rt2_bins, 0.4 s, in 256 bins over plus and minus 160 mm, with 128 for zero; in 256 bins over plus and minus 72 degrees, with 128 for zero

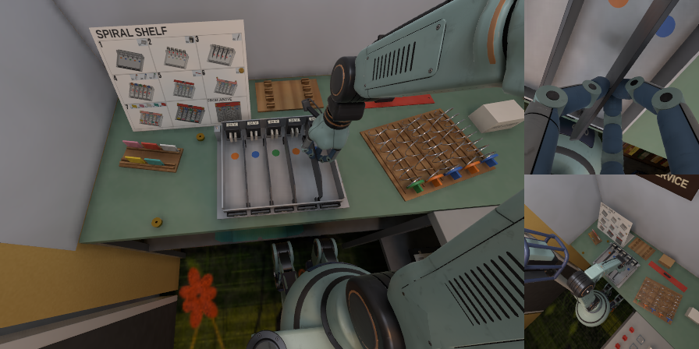R 323 25 99, 0 4 -100, 0 -100 -4, 0, tips 0 -10 146, 6 4 145, -5 4 146. Base. Camera 40 205 602, 42 -4 -91, -9 -100 0

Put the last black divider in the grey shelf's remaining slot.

0 128 128 120 128 128 128 240 128 128 128 128 128 128 128 128 128 128 128 128
